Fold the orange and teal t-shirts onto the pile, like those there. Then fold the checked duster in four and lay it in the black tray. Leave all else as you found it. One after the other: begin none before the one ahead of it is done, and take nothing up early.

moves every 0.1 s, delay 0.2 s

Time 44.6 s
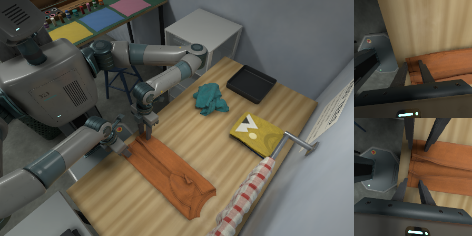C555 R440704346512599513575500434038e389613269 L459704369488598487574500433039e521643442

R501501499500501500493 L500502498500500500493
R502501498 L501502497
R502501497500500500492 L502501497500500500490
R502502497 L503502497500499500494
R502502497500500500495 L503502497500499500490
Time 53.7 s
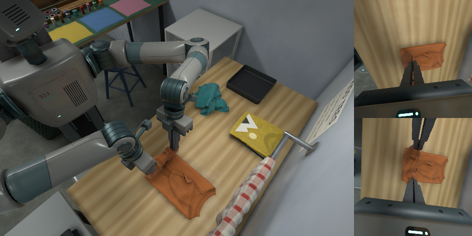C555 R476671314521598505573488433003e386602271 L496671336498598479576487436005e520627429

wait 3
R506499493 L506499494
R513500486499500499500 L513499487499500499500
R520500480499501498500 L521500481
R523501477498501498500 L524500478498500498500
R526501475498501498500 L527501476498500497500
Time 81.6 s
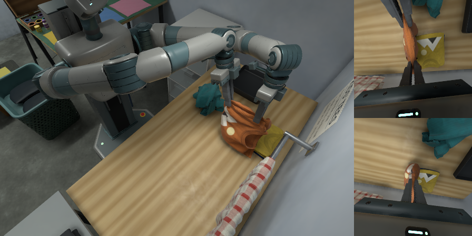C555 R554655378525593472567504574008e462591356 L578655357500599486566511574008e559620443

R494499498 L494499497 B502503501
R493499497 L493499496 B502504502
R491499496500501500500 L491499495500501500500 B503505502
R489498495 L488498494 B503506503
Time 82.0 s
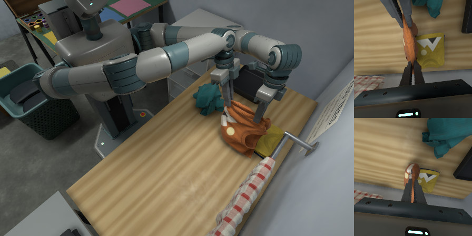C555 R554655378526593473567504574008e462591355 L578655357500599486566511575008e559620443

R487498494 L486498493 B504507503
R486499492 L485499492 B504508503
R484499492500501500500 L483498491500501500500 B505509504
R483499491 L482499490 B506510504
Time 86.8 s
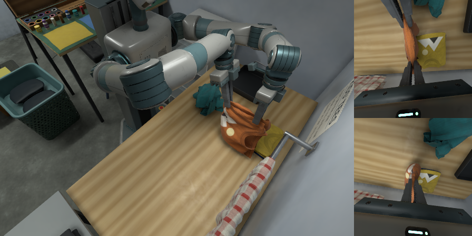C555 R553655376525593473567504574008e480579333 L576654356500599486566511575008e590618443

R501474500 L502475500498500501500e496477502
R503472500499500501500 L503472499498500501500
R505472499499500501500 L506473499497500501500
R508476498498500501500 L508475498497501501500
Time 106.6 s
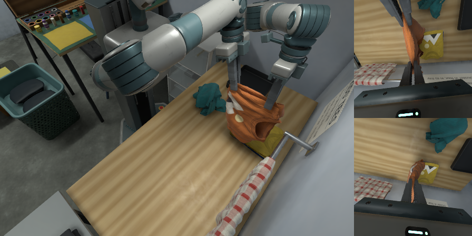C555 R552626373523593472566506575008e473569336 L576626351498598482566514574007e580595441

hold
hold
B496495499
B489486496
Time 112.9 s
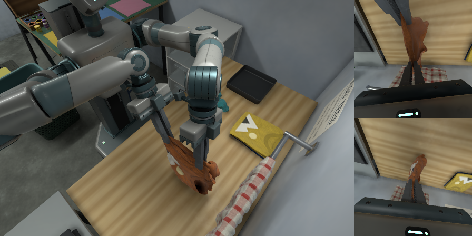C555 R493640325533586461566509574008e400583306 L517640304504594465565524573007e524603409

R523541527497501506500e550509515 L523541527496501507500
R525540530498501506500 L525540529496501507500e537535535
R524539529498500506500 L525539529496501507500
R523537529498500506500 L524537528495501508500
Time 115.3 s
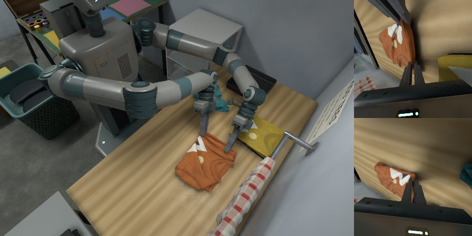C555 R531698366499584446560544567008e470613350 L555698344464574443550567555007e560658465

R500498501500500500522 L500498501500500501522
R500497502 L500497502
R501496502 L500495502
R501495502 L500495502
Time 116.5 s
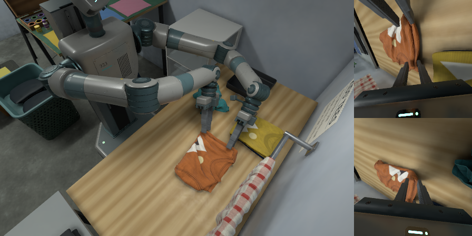C555 R534694370500585447560543568030e471612354 L559694349465575444550565556029e561656468

R485474476513501493500 L501478501513501488500
R481475468514501492500 L500479501515500487500
R480481463514501493500 L501483501514500488500
R481488460514501494500 L501489499513500489500
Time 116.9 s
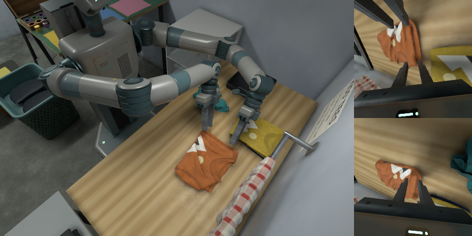C555 R533686367504589455563532571034e465606345 L561688351472584453556554563033e562647464

R484494458513501496500 L500495499511500491500
R488498457511500498500 L498498497509500492500
R491500455510500499500 L497500496507500493500
R494502454510500500500 L497500495507500494500e493489480
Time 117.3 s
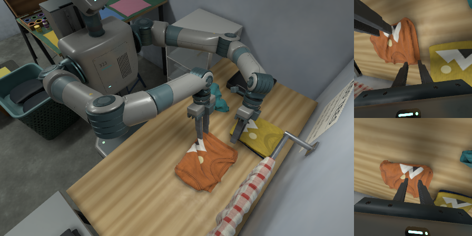C555 R527681354511595471565515574034e450605325 L562683351484593467562536570033e560637456

R497503453509501500500 L496501494506500494500e493489480
R499504453509501500500 L495502493506500495500
R501505456508501499500 L494502493505500495500
R502506458507500499500 L494503493505500495500
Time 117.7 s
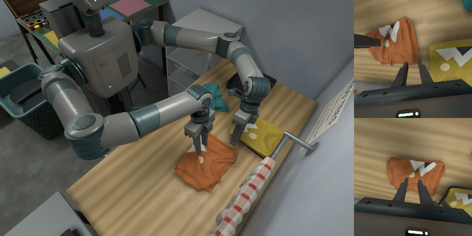C555 R525682338512598483566505575034e440610314 L561684349491596475564525573033e558633450

R504507462506500499500 L494504493505500496500
R504507464506500500500 L494504494504500496500
R505508467505500500500 L495504494504500497500
R504508470504500499500 L495504494503500497500
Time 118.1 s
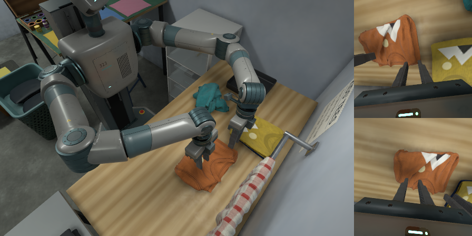C555 R525684323512599492566498575034e434615308 L559685347497598481565516574033e556631444

R503505480 L497502496502500498500
hold
R500499498500500500500 L499499501
hold
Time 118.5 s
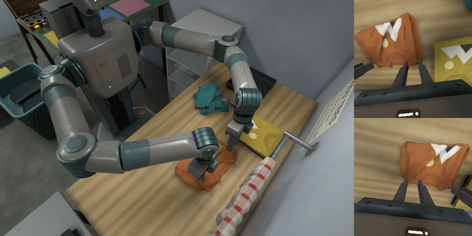C555 R527687312513599498566493575034e433620307 L558687344500599485566511574033e554631439

hold
hold
L499500500
R499500501e503498501 Le499499496
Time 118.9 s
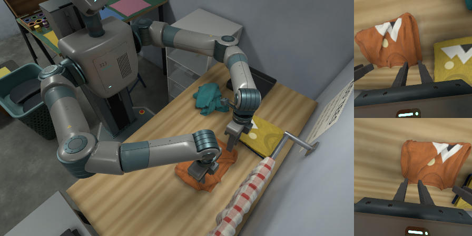C555 R527687312513599498566493575034e433620307 L558687344500599485566511574033e553631439

Re503497501
Re503496501 Le499496497
Re503497500 Le499496497
Re503495500 Le499495497
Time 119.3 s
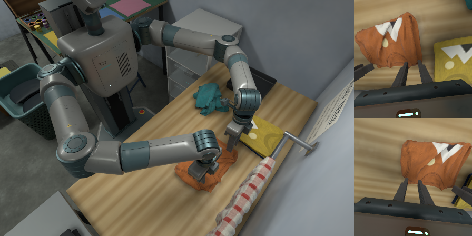C555 R527687312513599498566493575034e433619307 L558687344500599485566511574033e553630439

Re503494500 Le499493498
Re503494500 Le499493498
Re503493500 L499500501e499492498
Re503491500 Le499491497
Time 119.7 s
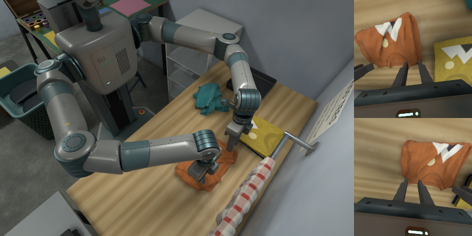C555 R527687312513599498566493575034e433617306 L558687344500599486566511574033e554628439

Re504491501 Le498491498
R499500501e504491501 Le498490497
Re504490501 Le498490497
Re504490501 Le498489497
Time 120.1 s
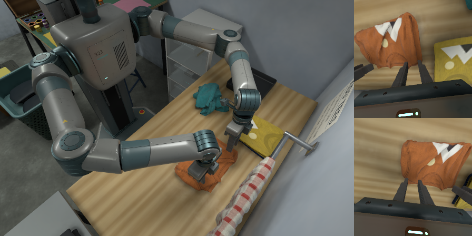C555 R527687312513599498566493575034e434613306 L558687344500599485566511574033e554624440

Re504490502 Le497488496
Re504490502 Le497488496
Re504490502 Le497489496
Re504491502 Le497490496
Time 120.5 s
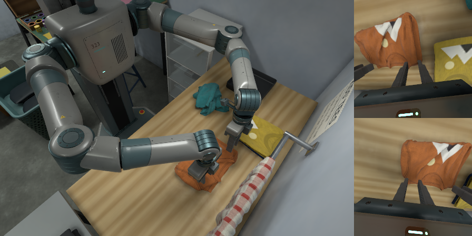C555 R527687312513599498566493575034e434609306 L558688344500599486566511574033e554620440

Re504492503 L499499501e497491496
Re504493503 L499498501e497491496
Re504493503 Le497491496
R499498501e504494503 Le497492496
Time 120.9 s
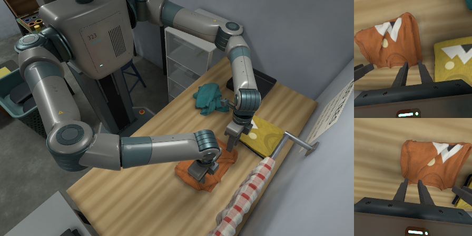C555 R527687312513599498566493575034e435605306 L558688344500599485566511574033e553616439

Re504495503 Le497494496
Re503496503 Le497495496
R499498500
Re503499502 L499498501e497499496
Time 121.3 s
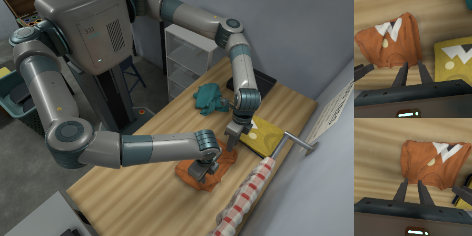C555 R527687312513599498566493575034e435602306 L558687344500599485566511574033e553612439

hold
R499498501
hold
hold
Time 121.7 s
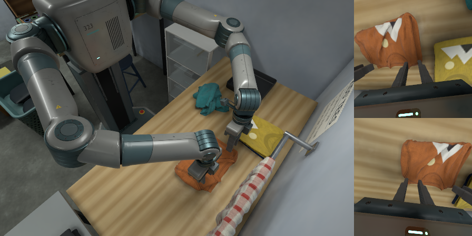C555 R527687312513599498566493575034e436600307 L558687344500599485566511574033e552611439

R499498501501504500500 L500498500500504499500
R499498501501508500500 L499498500500508499500
R499499500502511500500 L499498500500511499500
R498499500502512500500 L499499500500512499500
R498499501502513500500 L499499500501513498500
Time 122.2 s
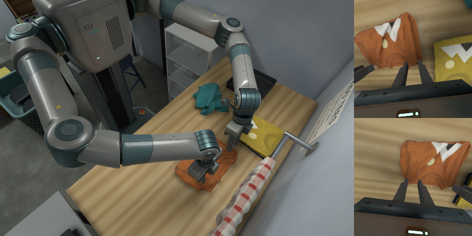C555 R527687312513599498569493572034e436600307 L558687344500599485569510572033e552611439

R498499501502514500500 L499500500501513498500
R499499501502515500500 L499499500500514498500
R499500501503516500500 L499500501500516498500
R499500501503517500500 L499500501500517498500
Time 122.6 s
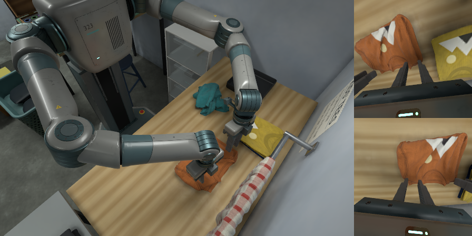C555 R527687312512599499579491561034e435600307 L558687344500599486579509561033e552611438

R499501501503518500500 L499501500500518498500
R499501501503519500500 L499501500500520497500
R499501501504520500500 L499501499500521497500
R498501501504522500500 L499501500501522497500e496500493
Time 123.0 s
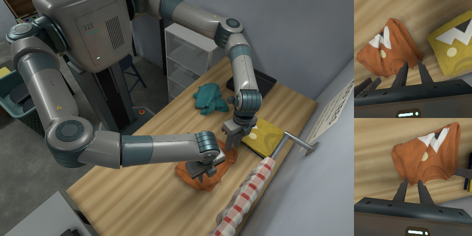C555 R527688312512599500590489543034e436601307 L558688344499599486590507544033e552611438

R498502501504523500500 L499502500501522497500
R498503501504523500500 L499502500500523497500
R499503501504523500500 L499502499500523497500
R499503501504523500500 L499503499500523497500
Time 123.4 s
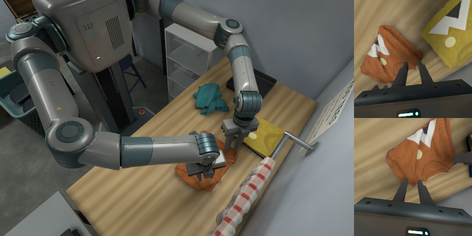C555 R527689312512599501598488518034e435602307 L558689344499599487598504519033e551611437

R499503501504523500500 L499503499500522497500
R498504501503522501500 L499504500501522498500e496500492
R499504500503521501500 L499503500501522498500
R499505501503520502500 L499504500501521498500
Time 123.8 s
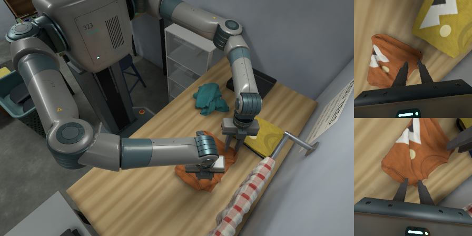C555 R527690312512599503599488490034e435603307 L558690343499599487600500492033e551612436

R499505501503520501500 L499504500501520498500
R499506502503518501500 L498506500501518498500
R499507502503517501500 L498506500501517498500
R499508501502516502500 L499506500501516498500
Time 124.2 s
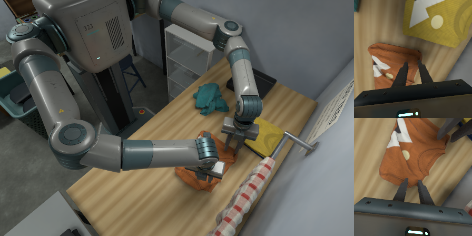C555 R527692312511599504593491465034e436605307 L558692343498599489594499466033e550612435

R500508502502515502500 L500506500501515498500
R500507502502513501500 L499506500501514498500
R499506502502512501500 L499506500501513499500
R499506501502512501500 L499505500501512499500
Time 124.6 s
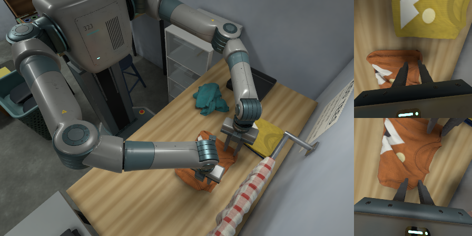C555 R527695312510599504585494447034e437607308 L558694342498600491586497448033e549613433

R499505501501511501500 L499505500501511499500
R499504501
R499501501500504500500
hold
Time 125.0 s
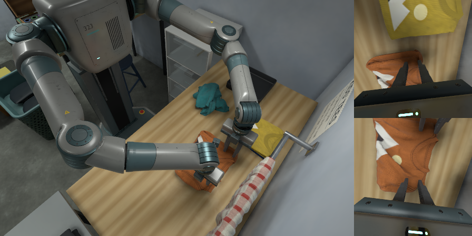C555 R527698313510599506576496435034e437608309 L558697342498600492577497436033e547614431

hold
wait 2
R498502501500499500500 L498502502
R498504502e503502503 L497504503
R497506503 L497507504
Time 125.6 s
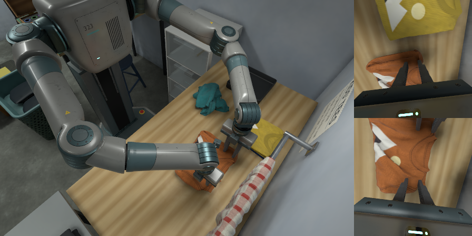C555 R527698313510599505574496433034e437609309 L558697342498600493575497434033e547615431

R497506503 L497506504
L498504503
L498501502500501499500
hold
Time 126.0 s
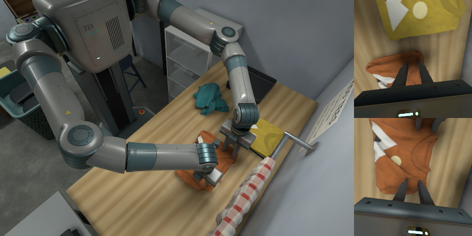C555 R526700313510599506574496433034e437609309 L557699343498600493575497434033e547616431

hold
hold
R499499501
R499500501 L499500500
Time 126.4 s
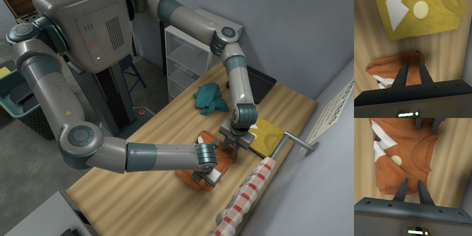C555 R526701313510599505574496433034e437609309 L557700343498600493574496433033e547616432

hold
L499501500
R499500501 L499502501
L499502501
L499502501
R499500501 L499501501
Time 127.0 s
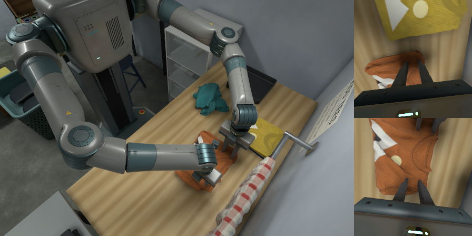C555 R526701313510599505574496433034e437609309 L557701343498600493574496433033e547617431

L499502501
hold
R500500501 L499501501
hold
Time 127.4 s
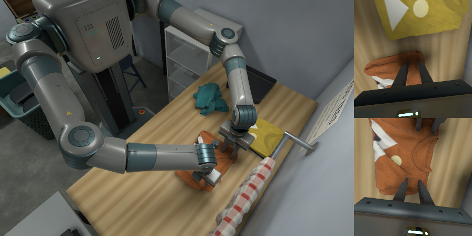C555 R526702313510599505574496433034e437610309 L557702343498600493574496433033e547617431

R500500501 L499501501
R499500500
R499500501
R498500501 L499500501
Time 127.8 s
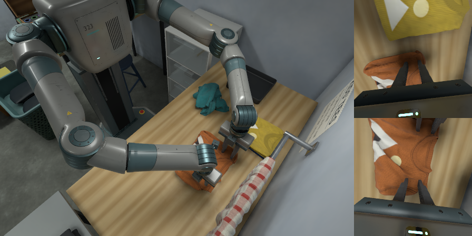C555 R526702313510599505574496433034e437610309 L557702343498600493574496433033e547617431

R498500502500500500494 L498501502500500500494
R497501503 L497501503
R497501503500500500493 L496501503500500500493
R497501503 L496500503
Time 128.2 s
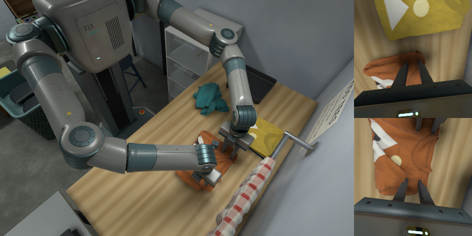C555 R526702314510599505574496433030e437610309 L557702343498600493574496433029e547618431

R497501503500500500496 L497500503499500500496
R497500503 L497501503
R496500503500500500496 L497501503500500500495
R496500503 L496501503
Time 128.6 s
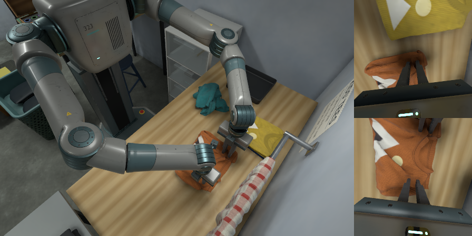C555 R525703314510599506574496433019e437610309 L556703344498600493574496433019e547618432

R497500503500500500495 L496501503500500500496
R497500503 L496501504
R497500503500500500495 L496501504500500500495
R497501503500500500495 L497501503500500500495
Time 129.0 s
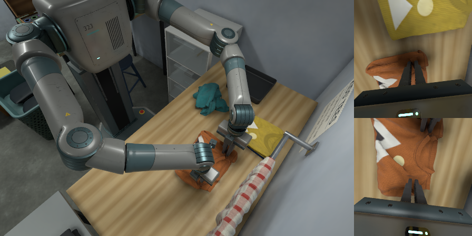C555 R524703315510599506574496433010e436610308 L555703344498600492574496433010e548618433

hold
hold
hold
hold
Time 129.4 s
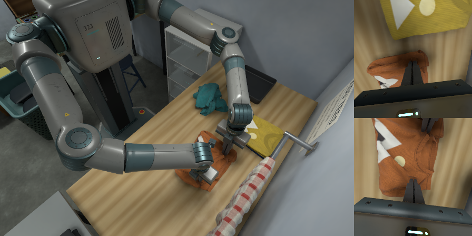C555 R524704316510599505574496433002e436610308 L554703345499600492575496434003e548618434

hold
R499501501 L499502501
hold
L499501501
R499500501
hold
R499501501
hold
hold
hold
R499500501
hold
R499501501
hold
hold
R499500501
hold
R499501501
hold
hold
R499500501
hold
R499501501
hold
hold
hold
hold
R499500501
hold
R499501501
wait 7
L499502501
R499500501
L499501502
R499501501
hold
L499501501
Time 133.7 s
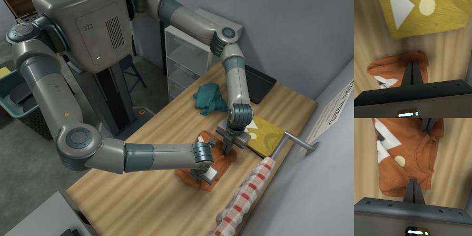C555 R524704316510599506574496433002e436611308 L554703345498600492575496434003e548618434

hold
L499502501
hold
L499501501
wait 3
R498492502 L498492503
R496484502499500499500 L496483504499500499500
R494475504498500498500 L494474506
R491471505497500497500 L492470507498500498500
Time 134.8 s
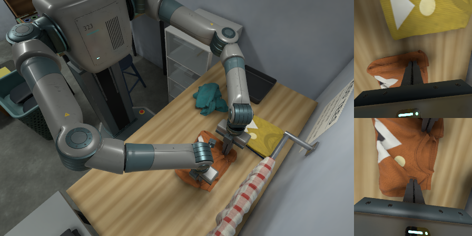C555 R523703316510599506574496433002e436610308 L554703345498600492575496433003e548618434

R489469507 L489467510498500498500
R486470510498500497500 L487467513498500497500
R481470514498501497500 L481468518498499497500e511482519
R476472519497501497500 L476469522497499497500e512482523
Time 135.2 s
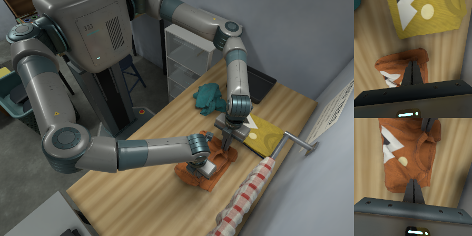C555 R521695317512599503574493433002e431604304 L552693347501600490575493434002e552613439

R471474523497501497500 L470473526497500497500
R469479525498500497500 L467477528497500498500
R470484525498500498500 L467483528498500498500
R471488524498500498500 L469487527498500498500
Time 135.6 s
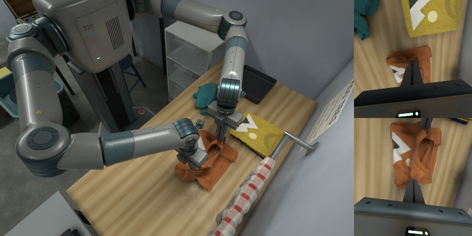C555 R514685323516599499573487433002e424597300 L545683354505599487575487435002e556607447

R474491522 L472491525499500498500
R475493520499500499500e490492496 L475493523499500499500
R478496518499500499500 L477495521499500499500
R481497516499500499500 L480496518499500499500
